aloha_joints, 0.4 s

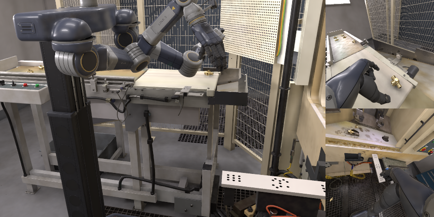R joints -71 82 42 81 -84 -107 36, 469 39 1238, -2 18 -98, 77 -63 -13, 96, tips 15 -12 123, 21 106 124, 4 106 125, -13 107 122, -28 104 102. L joints 14 68 62 64 82 76 -82, 379 688 1083, 15 47 -87, 92 -39 -6, 56, tips 15 1 125, 15 -95 126, 6 -44 74, -10 -40 66, -21 -39 60. Torso joints 673. Camera 556 -975 1480, -24 89 -39, 97 25 -3
[0.240, 1.190, 1.077, 1.111, 1.437, 1.331, -1.423, 0.58, 0.015, 0.001, 0.125, 0.015, -0.095, 0.126, 0.006, -0.044, 0.074, -0.010, -0.040, 0.066, -0.021, -0.039, 0.060, -1.232, 1.434, 0.730, 1.422, -1.468, -1.874, 0.623, 1.00, 0.015, -0.012, 0.123, 0.021, 0.106, 0.124, 0.004, 0.106, 0.125, -0.013, 0.107, 0.122, -0.028, 0.104, 0.102, 0.673]

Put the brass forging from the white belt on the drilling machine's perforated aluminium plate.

[0.359, 1.159, 1.041, 0.872, 1.379, 1.303, -1.144, 0.58, 0.015, 0.002, 0.125, 0.015, -0.095, 0.126, 0.006, -0.044, 0.075, -0.010, -0.040, 0.067, -0.021, -0.039, 0.059, -1.232, 1.434, 0.730, 1.423, -1.469, -1.874, 0.622, 1.00, 0.015, -0.012, 0.123, 0.021, 0.106, 0.124, 0.004, 0.106, 0.125, -0.013, 0.107, 0.122, -0.028, 0.104, 0.102, 0.673]
